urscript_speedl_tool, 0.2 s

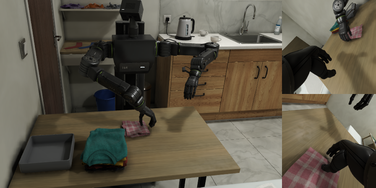R 44 703 1141, -10 99 -2, 97 10 24, 34, tips 13 16 105, 18 62 106, 3 63 105, -11 63 102, -23 64 92. L 272 587 1251, -7 99 -15, 42 17 89, 29, tips 12 -19 104, 18 -61 105, 3 -61 105, -11 -61 102, -23 -63 92. Base. Camera 1489, 1 42 91, 100 -2 0

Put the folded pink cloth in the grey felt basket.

speedl(in_tool([0.000, 0.003, 0.021, 0.00, 0.00, 0.00]), a=5) # right
rq_move(149) # right
set_thumb([0.000, 0.000, 0.000]) # right
set_index([0.000, 0.000, 0.000]) # right
set_middle([0.000, 0.000, 0.000]) # right
set_ring([0.000, 0.000, 0.000]) # right
set_little([0.000, 0.000, 0.000]) # right
speedl(in_tool([0.000, 0.000, 0.000, 0.00, 0.00, 0.00]), a=5) # left
rq_move(162) # left
set_thumb([0.000, 0.000, 0.000]) # left
set_index([0.000, 0.000, 0.000]) # left
set_middle([0.000, 0.000, 0.000]) # left
set_ring([0.000, 0.000, 0.000]) # left
set_little([0.000, 0.000, 0.000]) # left
set_base([0.000, 0.000, 0.00])
